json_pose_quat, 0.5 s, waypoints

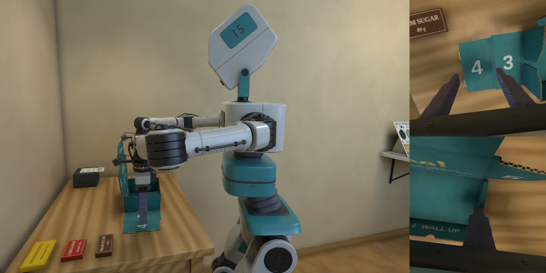R 511 -179 87, 1 0 -100, 24 -97 1, 0. L 426 137 59, 2 -9 -100, 24 -97 9, 76. Base. Camera 211 947 468, 0 -99 -16, -100 -1 2
{"right": {"position": [0.511, -0.179, 0.087], "rotation": [0.002, 0.993, 0.119, 0.006], "gripper": 0.000}, "left": {"position": [0.426, 0.137, 0.059], "rotation": [0.046, 0.991, 0.123, 0.006], "gripper": 0.076}, "base": [0.000, 0.000, 0.000]}

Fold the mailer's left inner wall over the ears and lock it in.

{"right": {"position": [0.511, -0.184, 0.078], "rotation": [0.002, 0.993, 0.119, 0.002]}, "left": {"position": [0.428, 0.134, 0.014], "rotation": [0.043, 0.991, 0.123, 0.005]}}
